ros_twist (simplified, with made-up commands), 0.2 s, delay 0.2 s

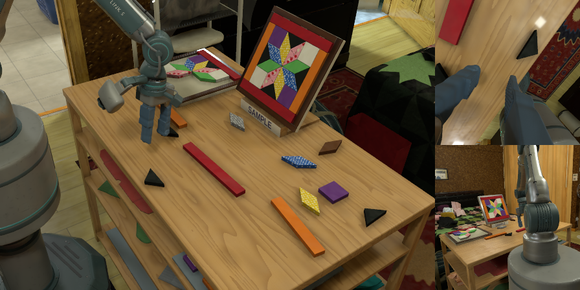R 298 -354 83, -22 1 -98, -98 -2 22, 47. Base. Camera -348 -1160 840, 60 52 -61, 66 -75 2

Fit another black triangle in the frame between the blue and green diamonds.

twist: {linear: {x: -0.130, y: -0.106, z: -0.049}, angular: {x: 0.00, y: 0.01, z: -0.43}}
gripper: {position: 0.047}
cmd_vel: {linear: {x: 0.000, y: 0.000}, angular: {z: 0.00}}
